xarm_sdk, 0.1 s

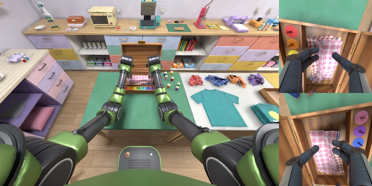R 747 -101 904, 9 0 -100, -99 5 -9, 33, tips 0 -26 146, 12 25 146, -12 25 146. L 747 87 905, 10 0 -100, 99 3 10, 33, tips 0 26 145, 12 -25 146, -12 -24 146. Base. Head 0 55. Camera 107 0 1532, 57 0 -82, 0 -100 0
right.set_servo_cartesian([747.4, -101.2, 904.2, -174.6, 0.3, -92.6])
right.set_gripper_position(225)
right.move_thumb(0.0, -25.6, 145.5)
right.move_index(11.5, 24.9, 146.3)
right.move_middle(-11.5, 24.8, 146.4)
left.set_servo_cartesian([746.8, 86.5, 904.9, 174.5, 0.3, 91.9])
left.set_gripper_position(223)
left.move_thumb(0.0, 25.6, 145.2)
left.move_index(11.5, -24.8, 146.4)
left.move_middle(-11.5, -24.2, 146.5)
base.move(0.0, 0.0, 0.0)
head.move(-0.1, 55.1)

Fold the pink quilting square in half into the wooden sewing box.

right.set_servo_cartesian([744.6, -101.6, 906.2, -175.1, 0.3, -92.6])
right.set_gripper_position(224)
right.move_thumb(0.0, -26.0, 145.4)
right.move_index(11.5, 25.1, 146.3)
right.move_middle(-11.5, 25.1, 146.5)
left.set_servo_cartesian([744.0, 88.0, 906.8, 175.0, 0.2, 91.9])
left.set_gripper_position(226)
left.move_thumb(0.0, 25.7, 145.2)
left.move_index(11.5, -25.0, 146.3)
left.move_middle(-11.5, -24.4, 146.4)
head.move(-0.1, 55.0)
